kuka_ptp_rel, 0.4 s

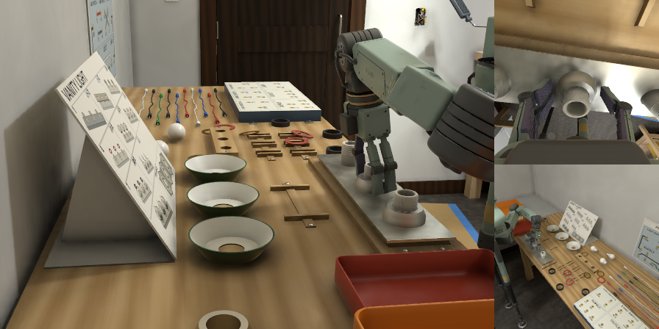R joints -50 98 67 144 57 95 81, 426 -107 898, -17 0 -98, 1 -100 0, 82. Torso joints 603. Base. Camera 917 809 1253, -24 -92 -31, -97 25 1

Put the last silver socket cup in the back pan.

PTP_REL {A1 -0.24, A2 1.94, A3 -3.75, A4 -1.83, A5 -4.00, A6 1.32, A7 0.58}
GRIP(82.1)
